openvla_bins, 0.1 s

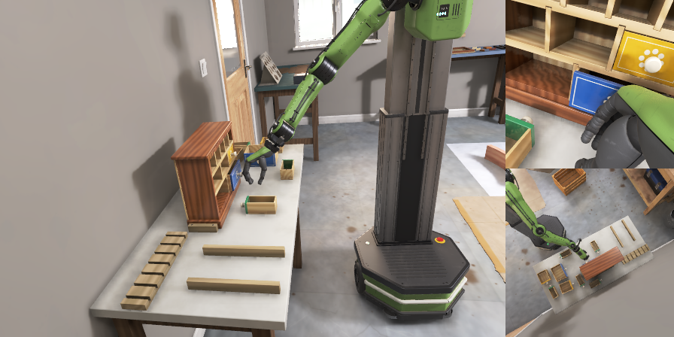R 9 49 1315, -1 100 7, -98 -3 18, 20, tips 15 29 125, 21 64 125, 4 64 125, -12 65 122. Base. Camera 663, -11 -90 -42

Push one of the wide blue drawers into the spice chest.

125 128 129 128 128 129 52 128 128 128 128 128 128 128 128 128 128 128 128 128 128 128
